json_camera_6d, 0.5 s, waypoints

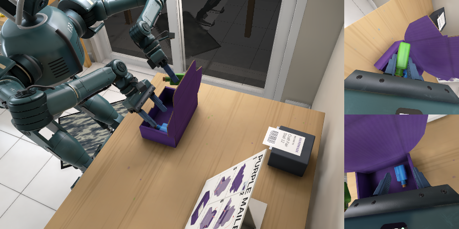R -48 4 1004, 64 68 37, -48 72 -50, 59. L 10 -135 1095, 60 77 24, 5 26 -96, 26. Base. Camera 852, -9 -66 -74
{"right": {"position": [-0.048, 0.004, 1.004], "rotation": [0.606, -0.140, -0.783, -0.478, 0.722, -0.500], "gripper": 0.059}, "left": {"position": [0.010, -0.135, 1.095], "rotation": [0.801, -0.587, -0.117, 0.052, 0.263, -0.963], "gripper": 0.026}, "base": [0.000, 0.000, 0.000]}

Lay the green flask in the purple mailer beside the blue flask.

{"right": {"position": [-0.086, 0.093, 0.923], "rotation": [0.063, 0.416, -0.907, -0.726, 0.643, 0.244], "gripper": 0.059}, "left": {"position": [-0.007, -0.037, 1.058], "rotation": [0.677, -0.252, -0.692, -0.385, 0.679, -0.625], "gripper": 0.022}, "base": [0.000, 0.000, 0.000]}
